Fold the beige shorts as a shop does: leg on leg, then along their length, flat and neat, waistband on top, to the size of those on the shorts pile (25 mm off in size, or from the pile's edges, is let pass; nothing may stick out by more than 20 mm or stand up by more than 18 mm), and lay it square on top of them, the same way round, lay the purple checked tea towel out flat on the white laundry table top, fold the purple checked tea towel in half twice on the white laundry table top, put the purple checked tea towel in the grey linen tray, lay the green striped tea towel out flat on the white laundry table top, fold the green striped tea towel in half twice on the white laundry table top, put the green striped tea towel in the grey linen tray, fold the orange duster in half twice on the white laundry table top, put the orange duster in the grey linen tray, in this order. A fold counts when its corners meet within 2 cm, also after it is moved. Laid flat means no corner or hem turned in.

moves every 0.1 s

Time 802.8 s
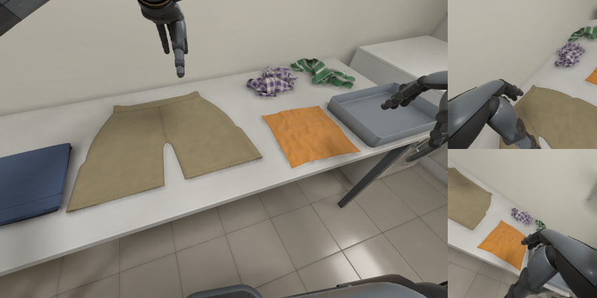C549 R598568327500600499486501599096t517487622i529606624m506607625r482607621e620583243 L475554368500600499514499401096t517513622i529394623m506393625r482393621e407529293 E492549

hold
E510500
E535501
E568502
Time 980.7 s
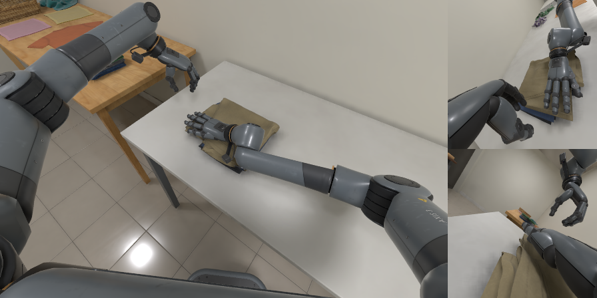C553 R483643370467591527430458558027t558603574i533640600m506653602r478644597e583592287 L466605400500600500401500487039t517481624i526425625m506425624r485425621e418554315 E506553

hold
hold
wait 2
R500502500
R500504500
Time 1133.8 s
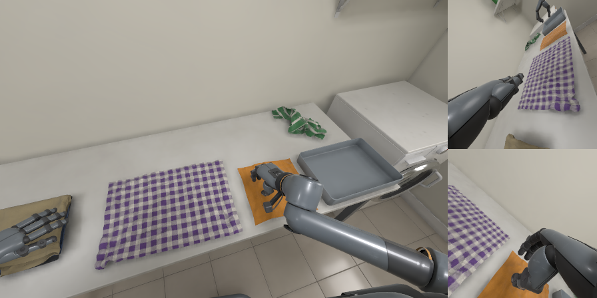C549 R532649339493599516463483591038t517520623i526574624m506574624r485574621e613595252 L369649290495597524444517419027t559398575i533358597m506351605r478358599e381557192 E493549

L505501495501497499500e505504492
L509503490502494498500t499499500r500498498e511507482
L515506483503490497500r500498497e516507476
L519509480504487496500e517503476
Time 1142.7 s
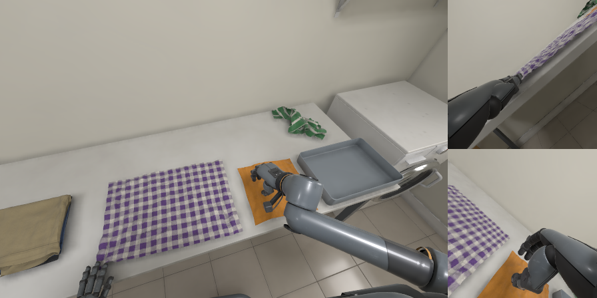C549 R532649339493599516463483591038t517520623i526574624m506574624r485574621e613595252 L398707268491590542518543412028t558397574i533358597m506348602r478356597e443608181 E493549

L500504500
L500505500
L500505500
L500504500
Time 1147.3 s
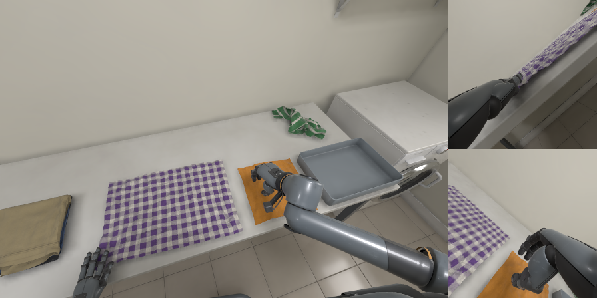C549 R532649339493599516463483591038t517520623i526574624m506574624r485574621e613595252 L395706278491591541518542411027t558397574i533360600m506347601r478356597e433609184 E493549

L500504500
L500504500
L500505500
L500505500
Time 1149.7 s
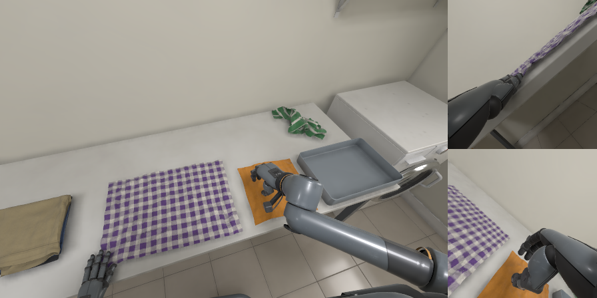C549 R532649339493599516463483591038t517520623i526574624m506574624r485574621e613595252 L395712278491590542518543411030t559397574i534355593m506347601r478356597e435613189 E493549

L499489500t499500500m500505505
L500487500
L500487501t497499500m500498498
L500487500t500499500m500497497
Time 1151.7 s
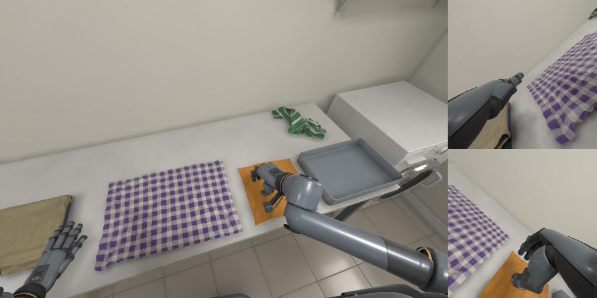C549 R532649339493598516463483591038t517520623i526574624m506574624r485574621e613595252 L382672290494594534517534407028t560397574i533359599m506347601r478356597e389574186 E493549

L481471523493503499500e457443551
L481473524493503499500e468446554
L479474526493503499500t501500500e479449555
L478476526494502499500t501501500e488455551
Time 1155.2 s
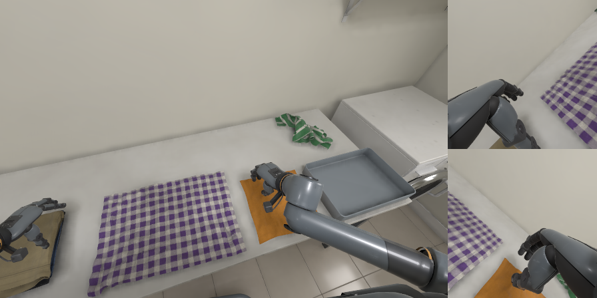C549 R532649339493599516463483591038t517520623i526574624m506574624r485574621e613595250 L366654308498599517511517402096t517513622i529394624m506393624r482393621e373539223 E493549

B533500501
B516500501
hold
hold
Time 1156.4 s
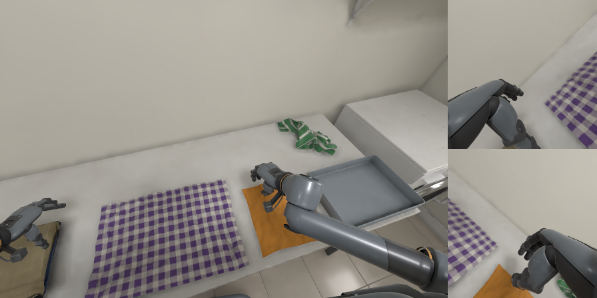C549 R532648339493598516463483591038t517520623i526574624m506574624r485574621e613595253 L366653308498598517511517402096t517513622i529394624m506393624r482393621e373538226 E493549

Re504507503 Le504494507
Re504507504 Le506492511
Re504508504 Le508492514
Re505510504 L501499500e510492514
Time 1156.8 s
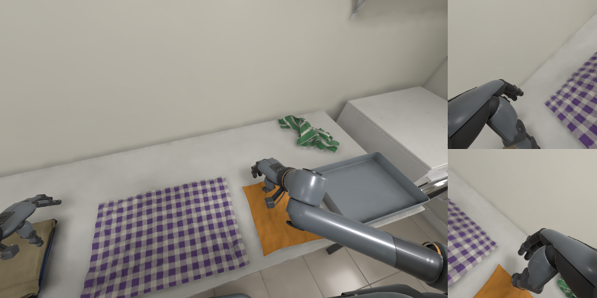C549 R532642339493598516463483591038t517520623i526574624m506574624r485574621e615592253 L366647308498598517511517402096t517513622i529394624m506393624r482393621e376528229 E493549

Re505511505 Le511494512
Re505510505 Le511496509
Re504510505 Le511498506
Re504510505 Le511500503
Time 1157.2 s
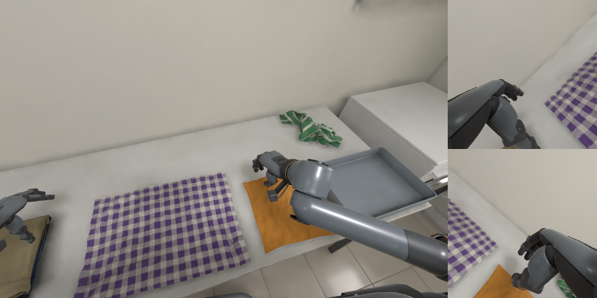C549 R532633339493599516463483591038t517520623i526574624m506574624r485574621e617588255 L366638308498598517511517402096t517513622i529394624m506393624r482393621e380518233 E493549

Re504511505 Le511502501
Re504509505 L500500500e510503500
R500500500e503508504 Le508503499
Re502507503 Le507503498
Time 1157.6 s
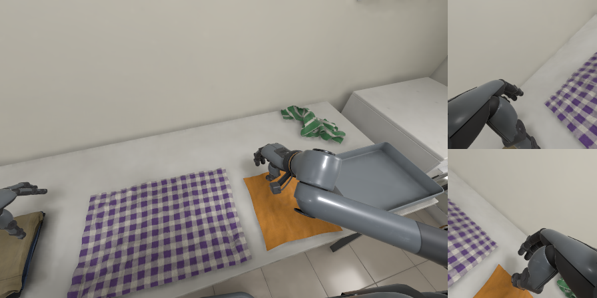C549 R532625339493598516463483591038t517520623i526574624m506574624r485574621e619584257 L366630308499598517511518402096t517513622i529394624m506393624r482393621e385511233 E493549

R500501500e502505503 L499501500e505503498
Re501504502 Le503502499
hold
hold
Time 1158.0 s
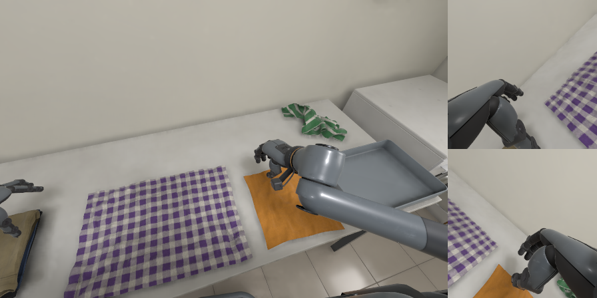C549 R532622339493599516463483591038t517520623i526574624m506574624r485574621e619582258 L366627308499598517511518402096t517513622i529394624m506393624r482393621e387508233 E493549

hold
hold
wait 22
L501500500
L504502502499501499500
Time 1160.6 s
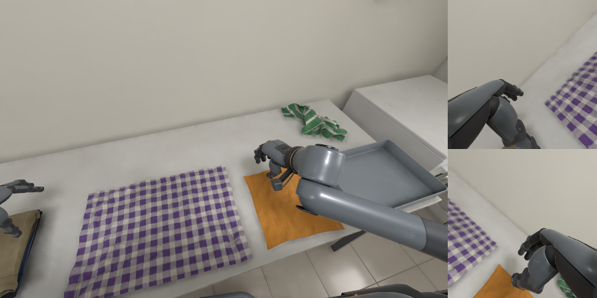C549 R532622339493599516463483591038t517520623i526574624m506574624r485574621e619582258 L367627308499598517511517402096t517513622i529394624m506393624r482393621e386509233 E493549

L508505504498502497500
L513507507498504495500
L518509509498506493500
L521511511497506492500
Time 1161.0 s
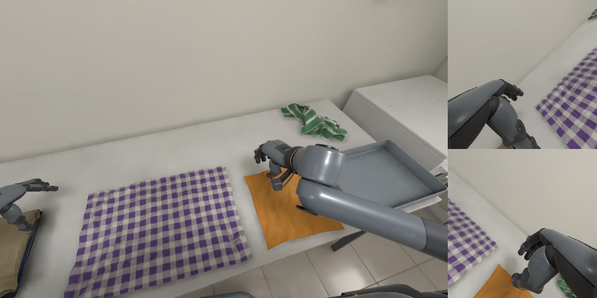C549 R532622339493599516463483591038t517520623i526574624m506574624r485574621e619582258 L374631311509599513505513401096t517513622i529394624m506393624r482393621e383513231 E493549

L524513513496507492500
L526513514496508493500
R500500500 L526513516495508493500
L525512517495507494500
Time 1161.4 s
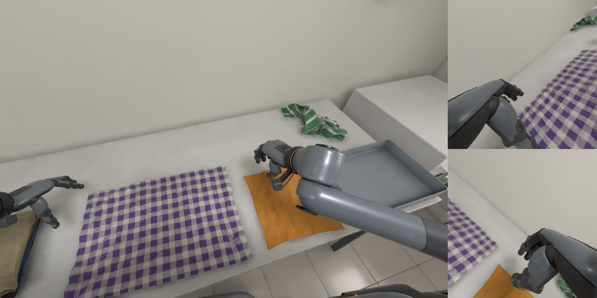C549 R532622339493599516463483591038t517520623i526574624m506574624r485574621e619582258 L385636318521598504494505400096t517513622i529394624m506393624r482393621e376526229 E493549

L522511518495505497500
L519510520495503499500
L514509523496501501500
L507507524496498503500e495550500
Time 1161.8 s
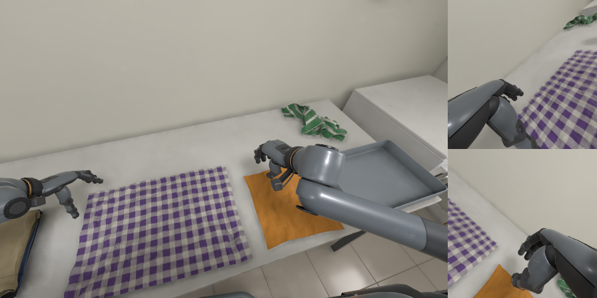C549 R532622339493598516463483591038t517520623i526574624m506574624r485574621e619582258 L393641327522598496490498400096t517513622i529394624m506393624r482393621e372546227 E493549

L502505525497494505500e500555499
L496503525498490506500e504553501
L491502525499486507500e508552504
L488500523499482508500e512552506
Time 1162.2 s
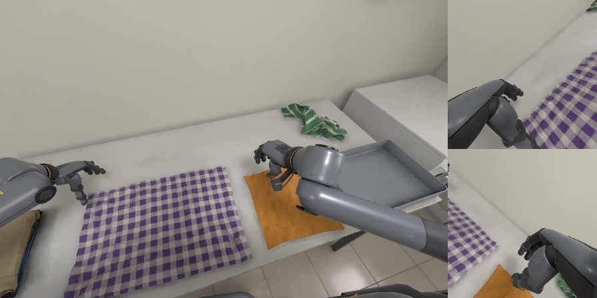C549 R532622339493598516463483591038t517520623i526574624m506574624r485574621e619582258 L391642338514599495508494401096t517513622i529394624m506393624r482393621e373569228 E493549

L485498520500479508500e516550507
L483498517501476507500e519547508
L482498512501474506500e522544509
L482498506501474505500e524540510
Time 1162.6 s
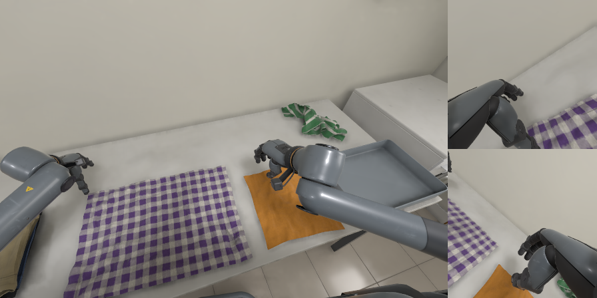C549 R532622339493599516463483591038t517520623i526574624m506574624r485574621e619582258 L383641345506600499544496410096t517513622i529394624m506393624r482393621e381590232 E493549

L484499502500474504500e525535510
L486500498500475504500e525530510
L488500496500476504500e524525509
L491500494500479503500e521521509
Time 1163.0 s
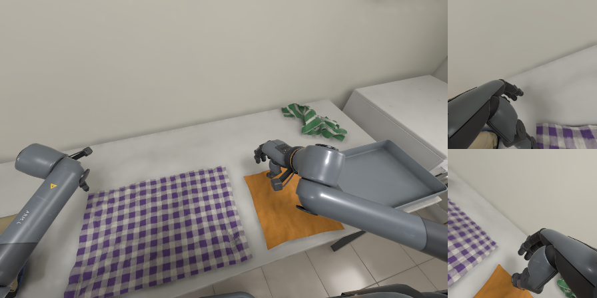C549 R532622339493599516463483591038t517520623i526574624m506574624r485574621e619582258 L377641344502600500572498431096t517513622i529394624m506393624r482393621e392604236 E493549

L494501493500482502500e519517507
L496501493500485502500e516513506
L498501494500489501500e512509505
L498501495499492501500e508506503
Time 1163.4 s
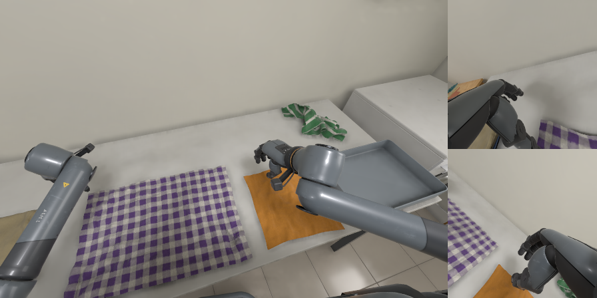C549 R532622339493599516463483591038t517520623i526574624m506574624r485574621e619582258 L375642341501600500586500449096t517513622i529394624m506393624r482393621e399610239 E493549

hold
hold
L500500500500500500500
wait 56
L500500501 B499500501
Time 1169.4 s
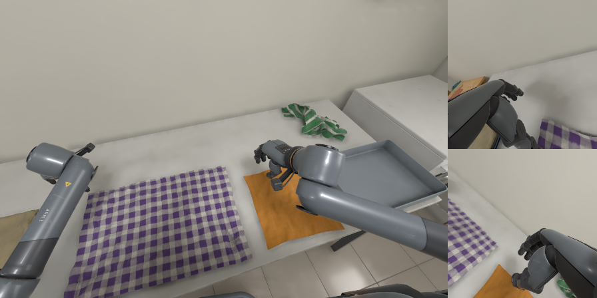C549 R532622339493599516463483591038t517520623i526574624m506574624r485574621e619582258 L375642341500600500588500452096t517513622i529394624m506393624r482393621e400611239 E493549

R499500500 L500500503 B498500502
R498500500 L501500505 B496500504
R497500500500499500500 L502500507500501500500 B494500506
R496499500 L502499510 B492500509
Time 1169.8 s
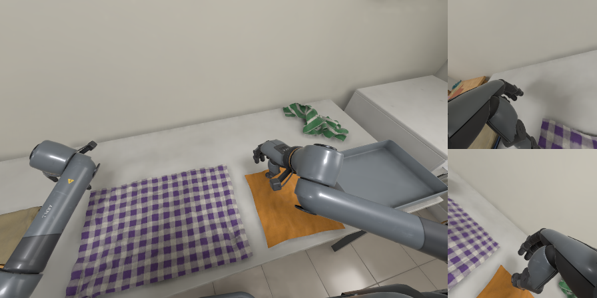C549 R531622339493599516463483591038t517520623i526574624m506574624r485574621e619583258 L375642343500600499588500452096t517513622i529394624m506393624r482393621e400610242 E493549

R496499500500499500500 L503499513 B491500510
R496499501 L504500516500501500500 B490500512
R497500501500499500500 L506500519501502500500 B488500513
R498501501 L508500522501503500500 B486500514
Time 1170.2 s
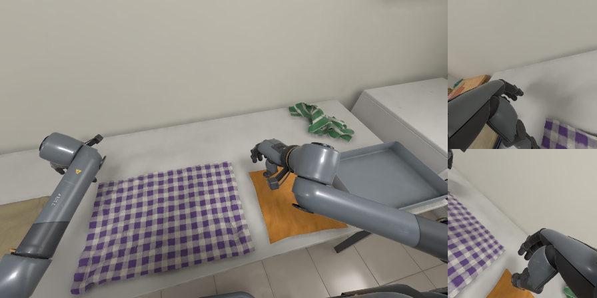C549 R529622339493599515461483591038t517520623i526574624m506574624r485574621e618584260 L378642351500600500587500450096t517513622i529394624m506393624r482393621e402610249 E493549

R499500500 L509500523500503500500 B486500514
R499499499 L510499525500502500500 B485500515
R498500500 L511500527500502500500 B484500516
R498500501500499500500 L512500528500503500500 B484500517
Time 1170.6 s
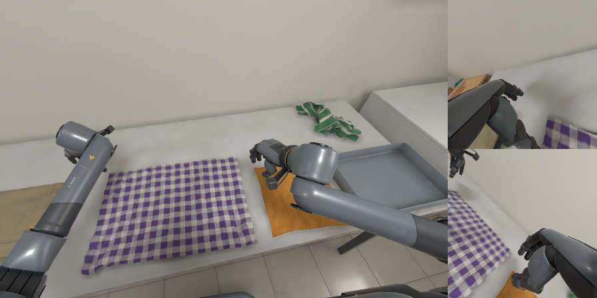C549 R528622340493599516461483591038t517520623i526574624m506574624r485574621e618584261 L382642363500600499585500447096t517513622i529394624m506393624r482393621e404608260 E493549

L512499527501503500500 B485500516
L513500527501503500500 B485500516
L514500527500503500500 B485500516
L514500526500503500500 B485500515
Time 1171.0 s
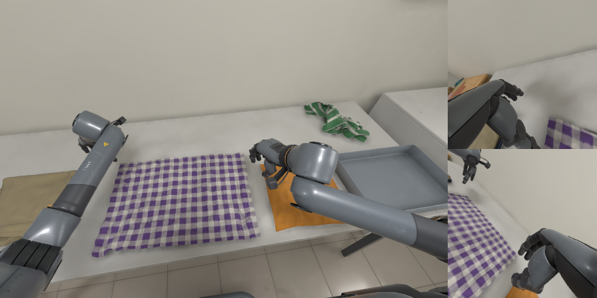C549 R528622340493599516461483590038t517520623i526574624m506574624r485574621e618584261 L388642375500600499582500443096t517513622i529394624m506393624r482393621e409605270 E493549

R501500500 L514500525501503500500 B486500514
R502500499 L514499523501503500500 B487500513
R502500499500501500500 L514499522500503500500 B488500512
R502500500 L512500519500503500500 B490500510
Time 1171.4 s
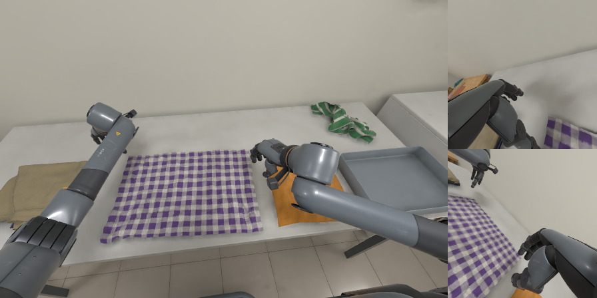C549 R529622340493599516461483591038t517520623i526574624m506574624r485574621e618584261 L394642384500600500580500440096t517513622i529394624m506393624r482393621e413601278 E493549

R503500500 L512500517 B492500509
R503500500 L511500514500502500500 B493500507
R503500499500501500500 L510500511500502500500 B495500505
R504500498 L508500507 B497500503
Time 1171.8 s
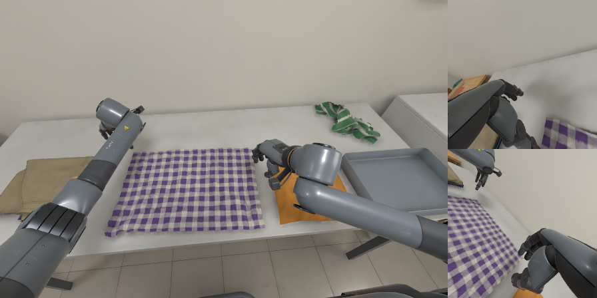C549 R530622339493599516462483591038t517520623i526574624m506574624r485574621e619583259 L399642391500600500577500437096t517513622i529394624m506393624r482393621e417598284 E493549

R504500499500501500500 L506500505500501500500
R503500500 L505501504
R502500500500501500500 L504501503500501500500
R502500499 L503500502
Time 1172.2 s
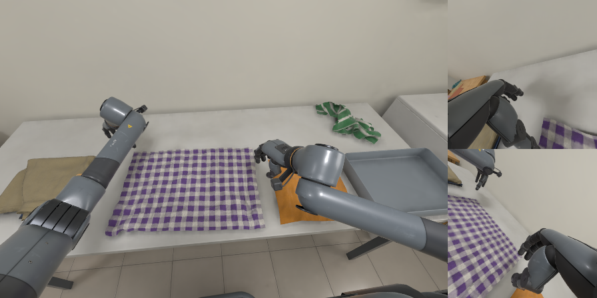C549 R532622339493599516463483591038t517520623i526574624m506574624r485574621e619583258 L401642392500600500577500436096t517513622i529394624m506393624r482393621e419597285 E493549

R501500499
hold
hold
hold
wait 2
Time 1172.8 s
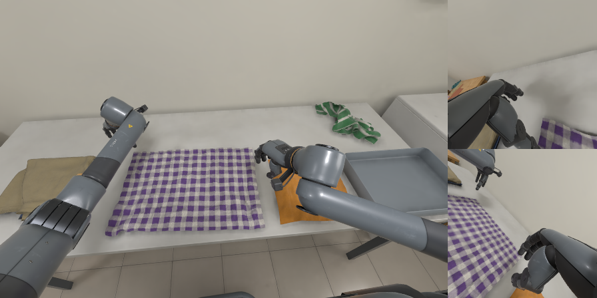C549 R532622339494599516463483591038t517520623i526574624m506574624r485574621e619582258 L401642392500600500577500436096t517513622i529394624m506393624r482393621e419597285 E493549

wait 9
R500500501 Lt500496501i500503501m500504500r500502500
R500500505500502500500 L501500501500502500500t500499500i500501500m500502500
R500500511499503500500 L501500502500504500500t500496501i500504501m500504500r500504500
R499502519498505500500 L501501502500506500500t500498501m500503500r500503500
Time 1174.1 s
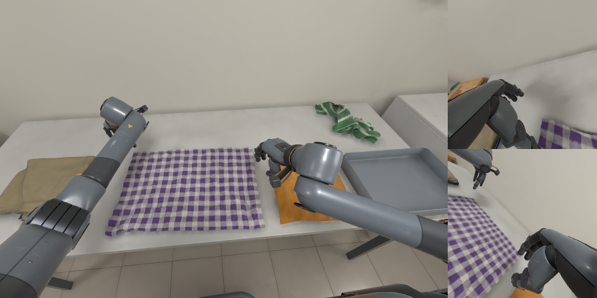C549 R532622341494599515466483592038t517520623i526574624m506574624r485574621e618584260 L402642393500600500575500433096t517511622i529397624m506395624r482396621e419597285 E493549

R499503524498506500500 L501502502500508500500t500495501i500505500
R499504526498507499500 L501502503500509500500t500494501i500502500m500501500r500504500
R498506525498507499500 L501502503500509500500t500490502i500504501m500501501r501506500
R498507525498507500500 L501503502500509500500t500496500i500504500m500505500r500504500
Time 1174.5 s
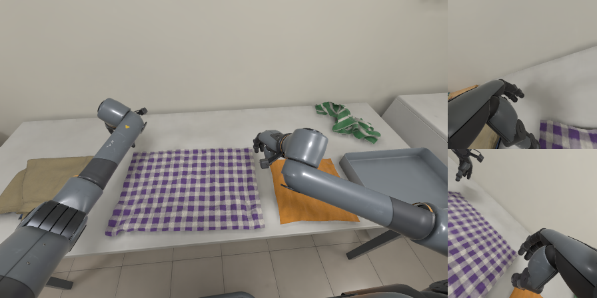C549 R531624352496599512475487596038t517520623i526574624m506574624r485574621e612589269 L402643394500600500565500424088t517504624i528401625m506398624r483401621e417597284 E493549

R499509525498507500500t500499500 L501504502500508500500t500496500i499506500r500505500
R499510525498507500500 L501504502500508499500r500505500
R499511525498507500500 L501505502500509499500t500497500i500504500m500505500
R499512525498507499500 L501506502500509500500t500497500i500505500m500505500r500505500
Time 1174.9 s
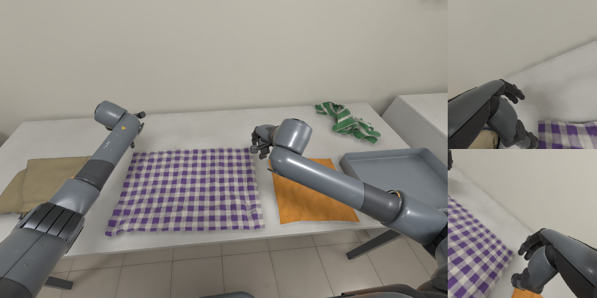C549 R531629363497600509485491599038t517519623i526574624m506574624r485574621e605593276 L403645395500600500555500416078t517500624i528407625m506403624r483406621e416597283 E493549

R498513524498506499500 L501506502500509500500t500496500i500505500m500507500r500505500
R498515524498506500500 L501506502500508500500i500505500m500505500r500505500
R499516524498507500500e484503516 L501507501500508500500t499495500i500505500m500507500r500505500
R499517524498507500500 L501507501500509500500i500505500r500505500
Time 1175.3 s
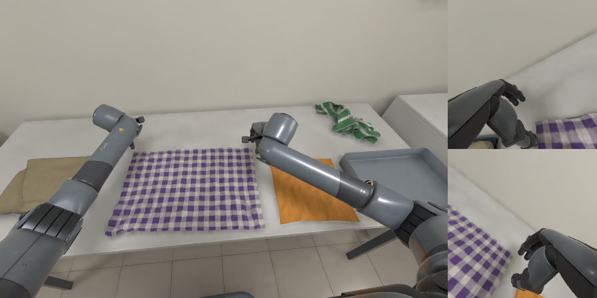C549 R530635374499600505495495600038t517519623i526574624m506574624r485574621e598596284 L403647395500600500543500410067t517496624i527413625m506411624r484412621e416597283 E493549

R499516524499507500500 L500508501500509500500t500494500i500505500m500507500r500505500
R498518524499507499500 L500508501500509500500t500491500i500505500r500505500
R498518524498507499500i500501500m500501500r500501500 L500509500500509500500t500490500i500505500m500507500r500505500
R498519524498507500500 L500510500500509499500t500491500i500505500r500505500
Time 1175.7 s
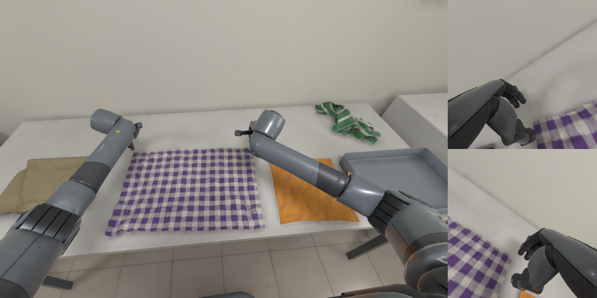C549 R530643385500600502506498600038t517519623i526574624m506574624r485574621e588598291 L403651396499600500530500405052t517487624i527419625m506418624r484418621e415597283 E493549

R498521524498506500500 L500511500500508499500t500497500i500505500m500505500r500505500
R498523523499504500500 L500512500500505500500t500497500i500505500m500505500r500505500
R499526522 L501516500500502500500t500496499i500503500m500502500
R499528520501501500500 L501518500t501489498i500506499m500503499
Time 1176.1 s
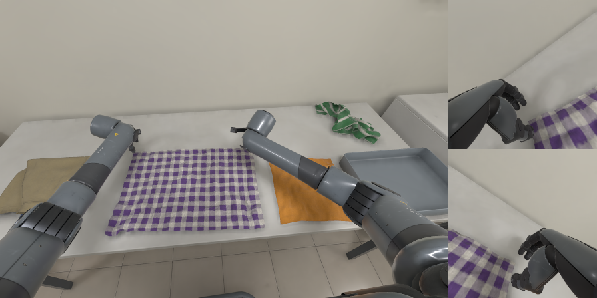C549 R529652394500600499512501599039t517519623i526575624m506575624r485575621e578598296 L403656396500600500522500402042t517482624i526424625m506423624r485423621e416597283 E493549

R499527518 L500518500t500499500i500501500m500501500r500501500
R499522513 L500515499t500502500
R499515508 L500511499
R500507504 Lt500503500i500499500
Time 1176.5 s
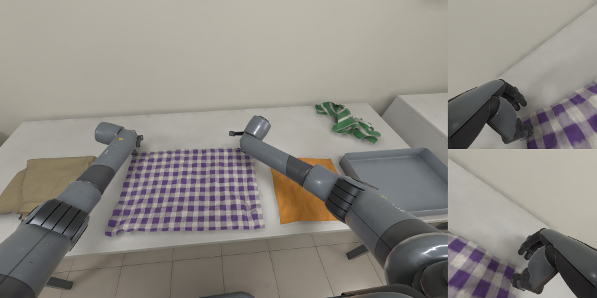C549 R528664401500600500513500599039t517519623i526575624m506575624r485575621e570599299 L403664396500600500522500403038t517480623i526426625m506425624r485425621e419597285 E493549

hold
hold
L500500500
hold
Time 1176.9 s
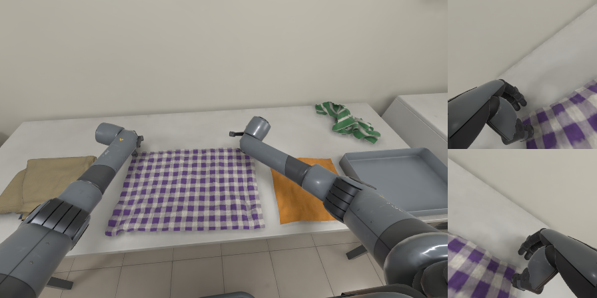C549 R528664401500600500513500599039t517519623i526575624m506575624r485575621e569599299 L403664396500600500522500403039t517481623i526426625m506425624r485425621e419596285 E493549

R499500500
R499502499 L500502500
R498504497 L500504500500501500500
R498506497 L500505501
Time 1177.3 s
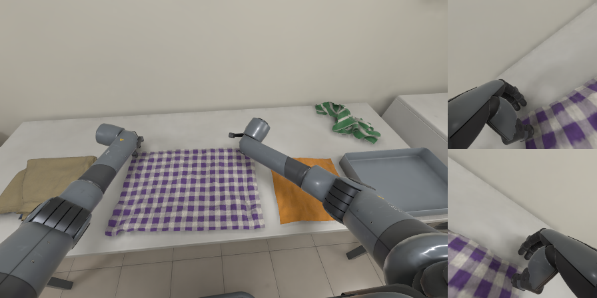C549 R528665401500600500513500599039t517519623i526575624m506575624r485575621e569599299 L403665396500600500521500402039t517481623i526426625m506425624r485425621e419596286 E493549

R498506497 L499505501
R499506497 L499505500
R499505497 L499504500
hold
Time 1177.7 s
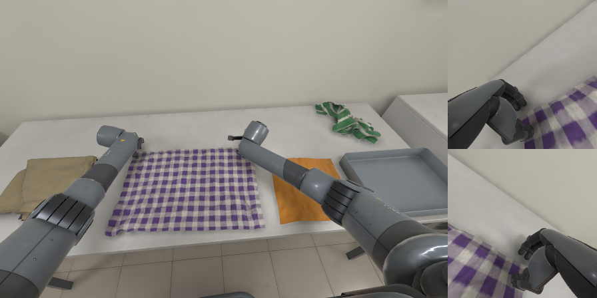C549 R527668400500600500513500599039t517519623i526575624m506575624r485575621e569600298 L403667396500600500521500402039t517481623i526426625m506425624r485425621e421595287 E493549

hold
hold
R500501500 L500501500
R500503500 L500502500
R500504500 L500503500
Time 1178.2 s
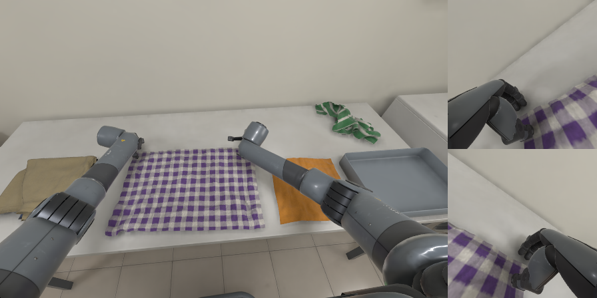C549 R527669400500600500513500599039t517519623i526575624m506575624r485575621e568600298 L403668396500600500521500402039t517481623i526426625m506425624r485425621e421595288 E493549

R500504500 L500503500
R500503500 L500504499
R500504500
R500505500t500499501 Li500499500
